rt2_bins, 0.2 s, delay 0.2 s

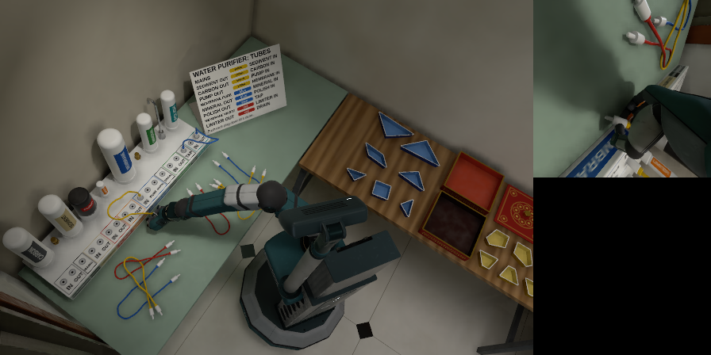R 407 563 19, 77 16 -61, -48 78 -40, 2, tips 17 33 107, 19 57 107, 7 44 65. Base. Camera -260 534 1580, 38 -26 -89, -37 -92 11

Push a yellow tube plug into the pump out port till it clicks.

0 128 128 132 128 128 128 255 128 128 128 128 128 128 128 128 128 128 128 128
